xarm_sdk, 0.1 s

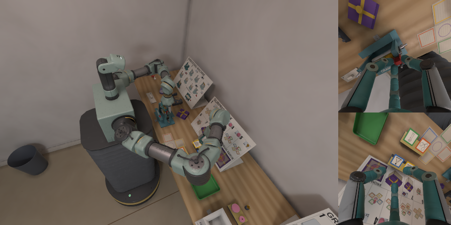R 463 -339 221, 0 0 -100, 0 100 0, 44, tips 0 -30 146, 26 15 147, -26 15 147. L 366 43 151, 1 0 -100, -2 -100 0, 15, tips 0 25 148, 8 -6 148, -9 -6 148. Base. Camera 40 -667 1008, 29 60 -75, 92 -39 4
right.set_servo_cartesian([462.8, -339.3, 220.5, -179.9, 0.0, 180.0])
right.set_gripper_position(262)
right.move_thumb(0.0, -30.0, 146.4)
right.move_index(25.7, 15.1, 146.6)
right.move_middle(-25.8, 15.1, 146.7)
left.set_servo_cartesian([366.0, 43.3, 151.1, -179.9, -0.5, -1.4])
left.set_gripper_position(90)
left.move_thumb(0.0, 25.1, 147.8)
left.move_index(8.4, -6.4, 147.9)
left.move_middle(-9.2, -6.2, 147.8)
base.move(0.0, 0.0, 0.0)

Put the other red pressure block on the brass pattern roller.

right.set_servo_cartesian([462.8, -339.2, 220.5, -179.9, 0.0, 180.0])
right.set_gripper_position(263)
right.move_thumb(0.0, -29.5, 146.5)
right.move_index(26.1, 15.3, 146.7)
right.move_middle(-26.1, 15.3, 146.8)
left.set_servo_cartesian([365.7, 43.5, 145.7, -180.0, -0.6, -1.4])
left.set_gripper_position(2)
left.move_thumb(0.0, 6.2, 140.5)
left.move_index(7.8, 5.9, 144.8)
left.move_middle(-8.8, 5.8, 144.8)
